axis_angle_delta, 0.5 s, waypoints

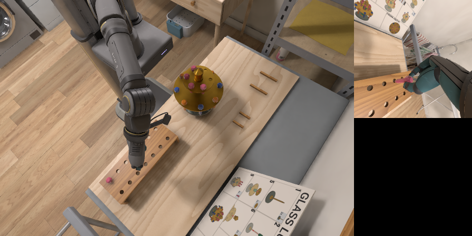R 501 -345 190, -21 -15 -97, 58 -81 0, 9, tips 13 24 104, 14 52 105, 6 38 53. Base. Camera 705 -328 804, -30 24 -92, 77 63 -8

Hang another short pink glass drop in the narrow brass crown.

position: 1.7 18.7 8.1; rotation: 0.10 0.23 0.97 1.9; gripper: 0.0; thumb: 0.1 1.1 -0.3; index: 0.1 -1.0 -0.3; middle: 0.0 0.0 0.0
base: 0.0 0.0 0.0
